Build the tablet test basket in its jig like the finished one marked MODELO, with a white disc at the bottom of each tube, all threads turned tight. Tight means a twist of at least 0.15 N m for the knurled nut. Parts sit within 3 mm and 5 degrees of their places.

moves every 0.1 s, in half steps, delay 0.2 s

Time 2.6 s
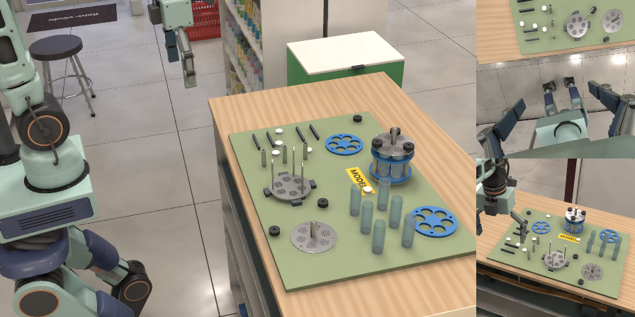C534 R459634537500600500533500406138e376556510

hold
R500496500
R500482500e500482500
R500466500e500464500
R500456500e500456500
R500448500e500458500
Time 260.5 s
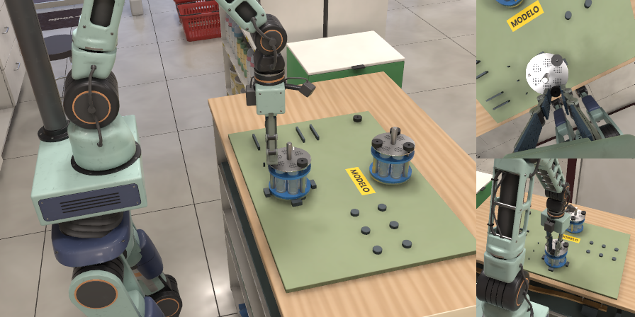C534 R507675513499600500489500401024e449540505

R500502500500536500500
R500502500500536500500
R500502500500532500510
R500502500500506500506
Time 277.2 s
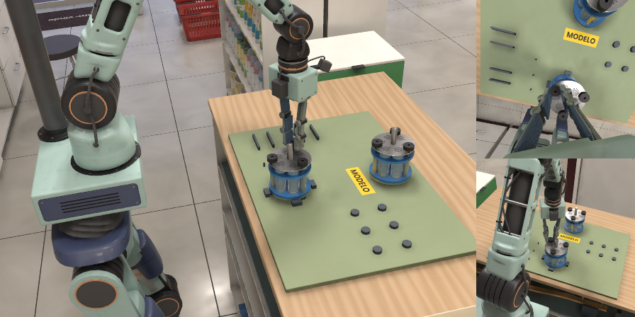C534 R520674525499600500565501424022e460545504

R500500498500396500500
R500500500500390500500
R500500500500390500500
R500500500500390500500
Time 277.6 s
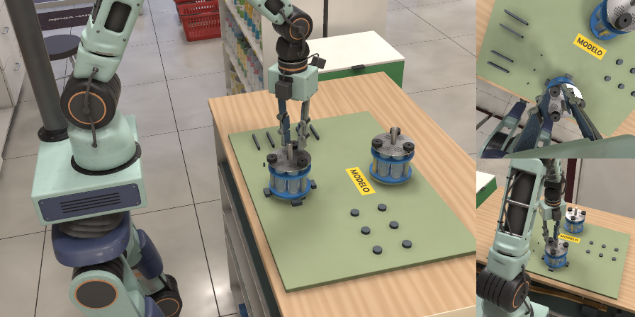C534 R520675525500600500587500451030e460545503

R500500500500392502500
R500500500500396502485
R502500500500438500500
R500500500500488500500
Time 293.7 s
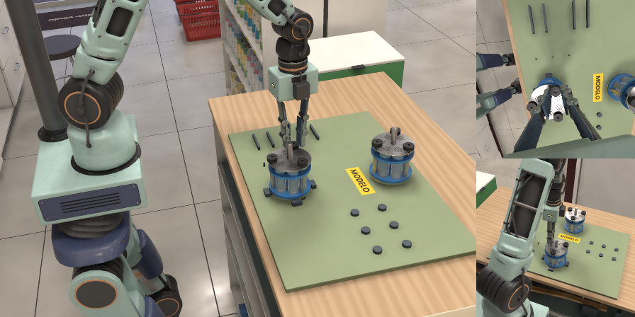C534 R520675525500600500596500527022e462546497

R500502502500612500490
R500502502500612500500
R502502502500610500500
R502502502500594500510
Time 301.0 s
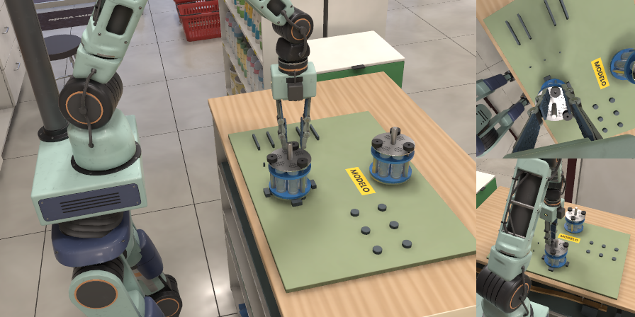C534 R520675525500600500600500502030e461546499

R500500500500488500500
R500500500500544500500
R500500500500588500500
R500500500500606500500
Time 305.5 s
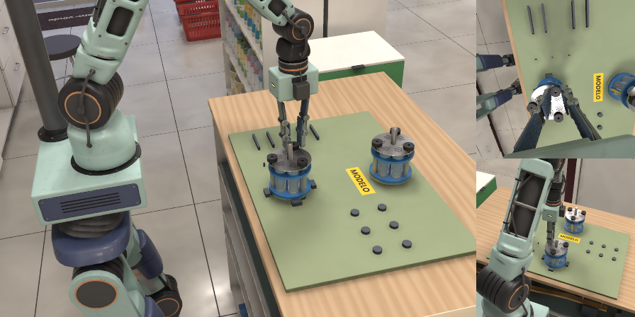C534 R520675525499600500597501526023e462546497

R500500502500610500500
R500500502500610500500
R502500502500608500500
R502500502500594500510
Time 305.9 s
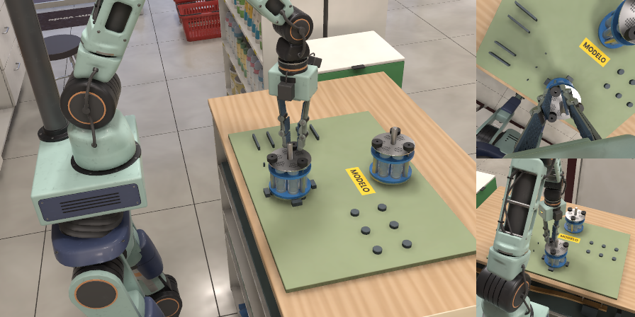C534 R520675525499600500590501456023e460545503

R502500502500520500507
R500502500500442500500
R500502498500428500500
R500500498500448500500
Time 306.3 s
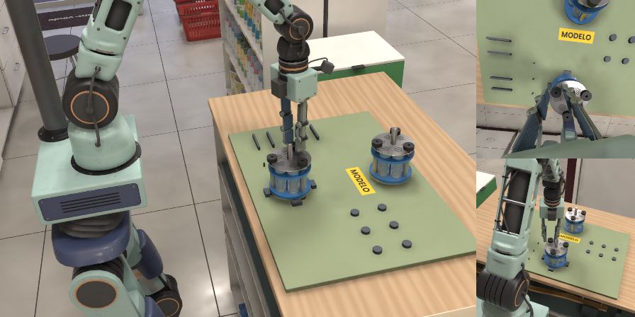C534 R521675526499600500560500420033e460545506

R500500500500460500500
R498500500500462500500
R500500500500464500500
R500500500500460500500
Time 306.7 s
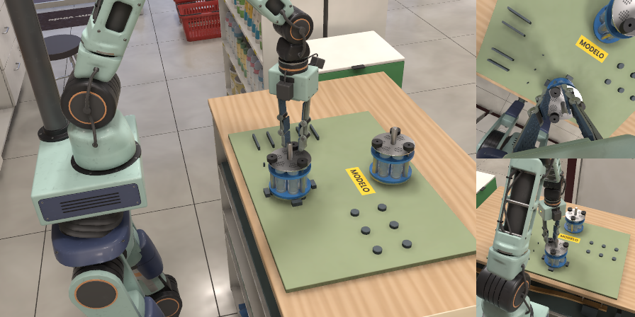C534 R521675525500600500587500450030e460545503

R500500500500434500500
R500500500500406500500
R500500500500392502500
R500500500500396502485
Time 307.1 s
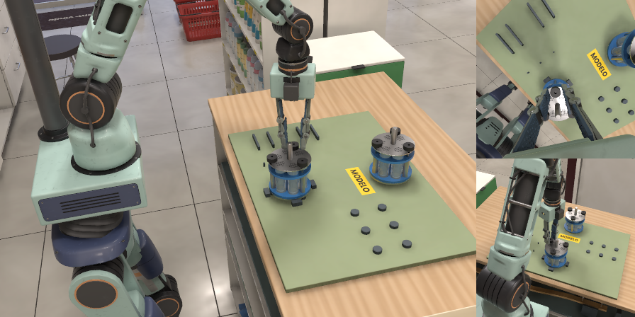C534 R521675526500600500600500491030e461545501

R500500500500436500500
R500500500500488500500
R500500500500544500500
R502500500500588500500
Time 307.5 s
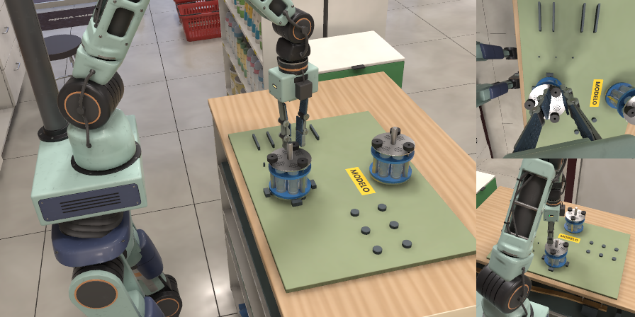C534 R520675525499600500588501548024e462546497

R500500500500608498500
R500500500500604498500
R502500500500580500500
R502500500500552500500
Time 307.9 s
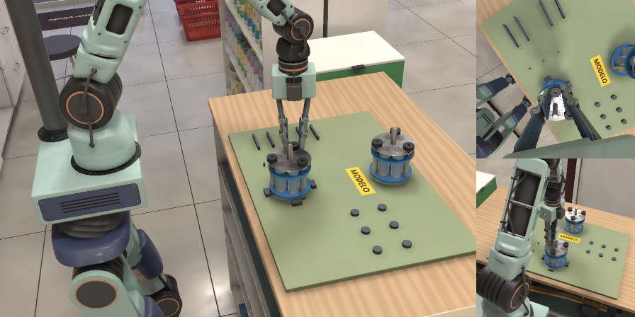C534 R520675525499600500599501486024e461545500

R500500500500540500500
R500500500500538500500
R500500500500536500500
R500500500500536500500
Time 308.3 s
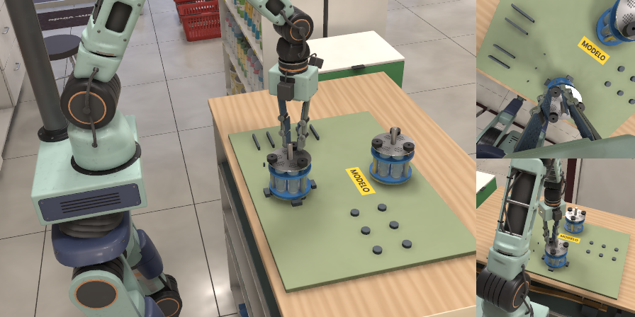C534 R520675525499600500586501448024e460545503

R500500500500536500500
R500500500500538500500
R500500500500538500500
R500500500500536500500
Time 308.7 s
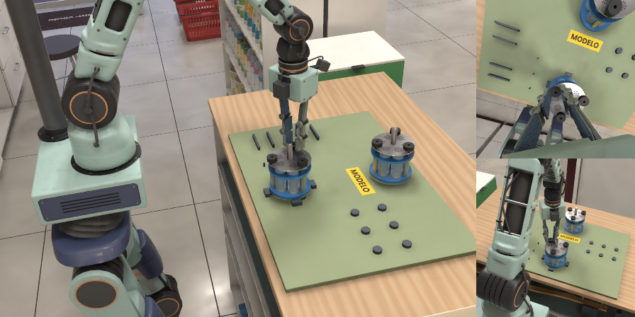C534 R520675525499600500569500427024e460545505

R500500500500536500500
R500500500500532500510
R500500500500488500506
hold
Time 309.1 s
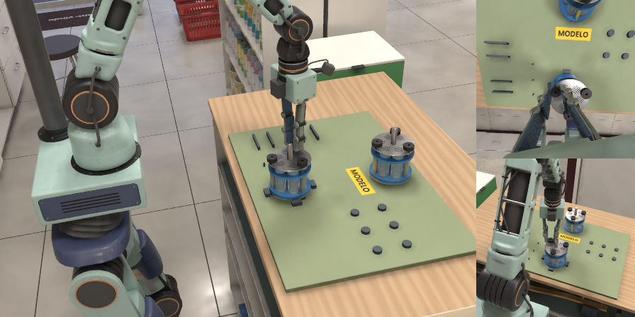C534 R520675525499600500547500412024e460545506

hold
hold
hold
R500500500500468500500
R500500500500436500500
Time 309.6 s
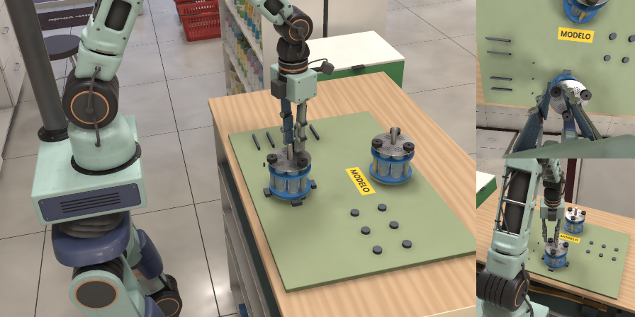C534 R520675525499600500554500416030e460545506

R500500498500424500500
R500500500500430500485
R500500500500458500500
R500500500500488500500
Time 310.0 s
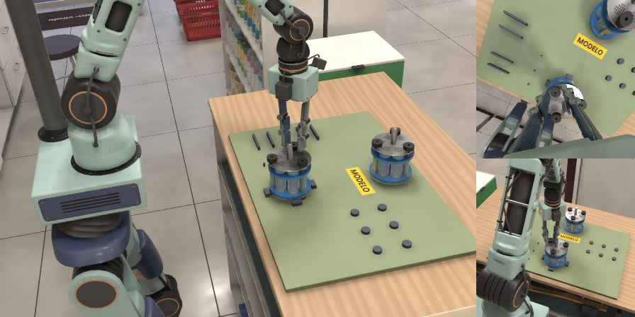C534 R520675525499600500585500447030e460545504

R500500500500514500500
R500500500500530500500
R500500500500538500500
R500500500500538500500
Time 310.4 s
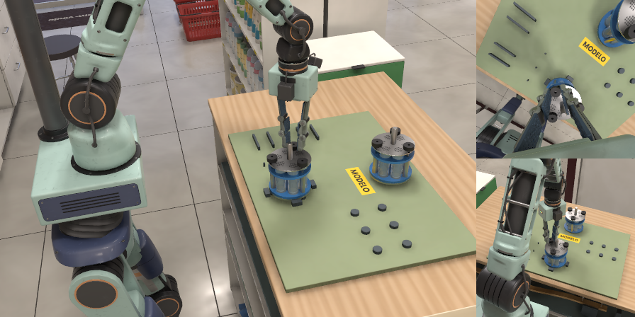C534 R520675525499600500589501454024e460545503

R500500500500538500500
R500500500500538500500
R500500500500536500500
R500500500500534500490
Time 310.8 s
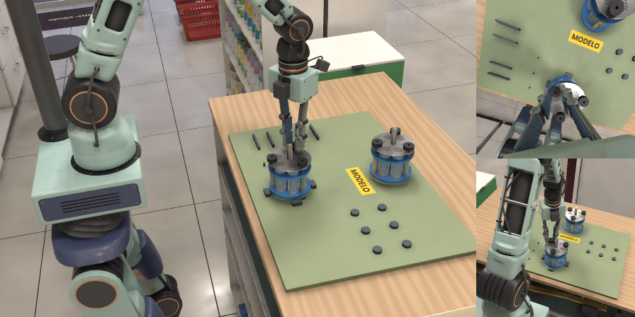C534 R520675525499600500570501429023e460545505

R500500500500522500500
hold
hold
R500500500500502500500
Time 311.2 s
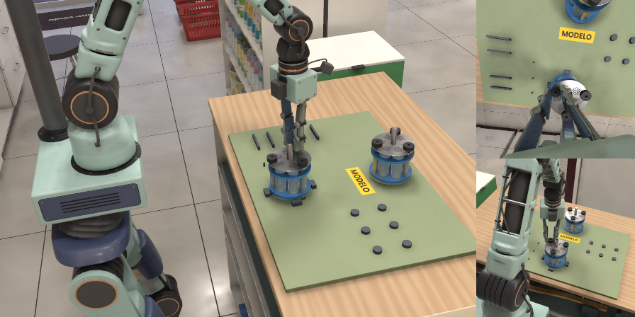C534 R520675525499600500555501417022e460545506

hold
hold
R500500500500502500511
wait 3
R500494500
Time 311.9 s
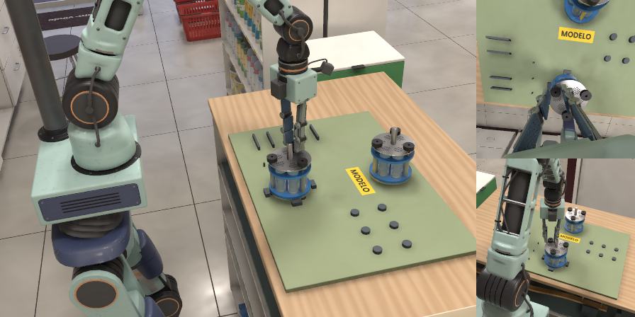C534 R520675525499600500555501416033e460545506

R500482500
R505472493
R511464480
R521458461500500500504
